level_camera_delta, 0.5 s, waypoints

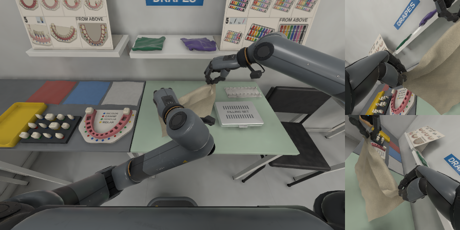R 172 345 454, -11 98 17, -89 -17 42, 0, tips 17 43 121, 24 57 124, 6 55 123, -14 43 57. L -31 353 319, -26 87 42, 27 48 -83, 0, tips 17 -42 121, 24 -58 124, 6 -57 123, -14 -43 57. Base. Head 0 52. Camera 1421, 0 79 61, 100 0 0

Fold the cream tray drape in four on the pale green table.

R503537494499500500500t501510496i499493498m500496498r500500500 L503538496t501490496i499507497m500505497r500501501 B500500500
